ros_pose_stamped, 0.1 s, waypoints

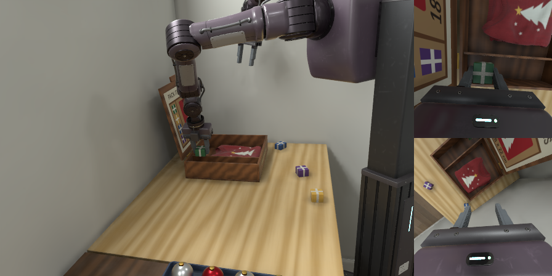R 574 43 421, 12 13 -98, 95 26 15, 56. L 502 323 107, 20 -20 -96, -70 -71 0, 42. Base. Camera -635 876 604, 84 -43 -33, -48 -88 -8
right_pose: {position: {x: 0.5742, y: 0.0426, z: 0.4208}, orientation: {x: 0.600, y: 0.795, z: 0.087, w: 0.009}}
right_gripper: {position: 0.0560}
left_pose: {position: {x: 0.5015, y: 0.3233, z: 0.1066}, orientation: {x: 0.917, y: -0.374, z: 0.130, w: 0.053}}
left_gripper: {position: 0.0418}
base: {forward: 0.0000, left: 0.0000, turn_left: 0.000}

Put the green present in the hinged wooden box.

right_pose: {position: {x: 0.5738, y: 0.0423, z: 0.4208}, orientation: {x: 0.600, y: 0.795, z: 0.088, w: 0.009}}
left_pose: {position: {x: 0.5053, y: 0.3264, z: 0.0906}, orientation: {x: 0.916, y: -0.375, z: 0.131, w: 0.052}}
left_gripper: {position: 0.0397}
base: {forward: 0.0000, left: 0.0000, turn_left: -0.001}
